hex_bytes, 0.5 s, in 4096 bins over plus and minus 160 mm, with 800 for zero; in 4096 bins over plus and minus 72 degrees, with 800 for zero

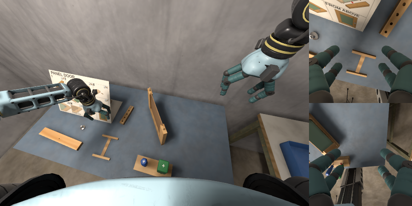R 268 271 234, 0 100 0, 94 0 -34, 68, tips 19 -42 131, 19 42 131, -19 42 131, -19 -42 131. L -306 555 301, -1 100 0, 100 1 7, 73, tips 19 45 131, 19 -45 131, -19 -44 131, -19 44 131. Base. Head 0 55. Camera 720, 0 82 57, 100 0 0

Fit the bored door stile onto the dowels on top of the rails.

7FE7FC7FF80080080063880080080080080080080080080080080080068320DA437ED7FB449572800800800800800800800800800800800800800800800800800
